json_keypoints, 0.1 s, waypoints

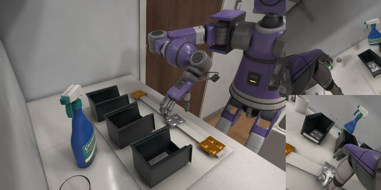R 440 -121 66, 0 0 -100, 98 -20 0, 88, tips 15 -5 124, 21 98 126, 4 99 125, -12 99 121. L 543 183 363, 0 0 -100, -100 0 0, 96, tips 15 12 123, 21 -106 124, 4 -106 125, -13 -107 122. Base. Camera 926 232 492, -56 -65 -51, -76 65 0
{"right": {"points": [440.2, -121.1, 186.3, 387.2, -110.3, 66.2, 493.3, -131.9, 66.3], "thumb": [15.0, -4.8, 124.3], "index": [21.1, 98.3, 125.5], "middle": [3.7, 98.7, 125.5], "ring": [-12.3, 99.1, 121.5]}, "left": {"points": [542.7, 183.7, 483.5, 484.9, 183.4, 363.4, 600.9, 183.3, 363.6], "thumb": [15.1, 12.0, 123.1], "index": [21.1, -105.7, 124.2], "middle": [4.0, -106.2, 125.3], "ring": [-12.5, -106.9, 121.5]}, "base": [0.0, 0.0, 0.000]}

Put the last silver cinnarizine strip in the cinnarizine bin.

{"right": {"points": [440.2, -121.1, 168.3, 387.3, -110.3, 48.3, 493.2, -131.9, 48.3], "thumb": [15.0, -3.3, 124.3], "index": [21.1, 97.3, 125.5], "middle": [3.7, 97.7, 125.5], "ring": [-12.3, 97.6, 121.5]}, "left": {"points": [542.3, 183.2, 483.7, 484.2, 183.1, 363.7, 600.2, 183.2, 363.7]}, "base": [0.0, 0.2, 0.000]}
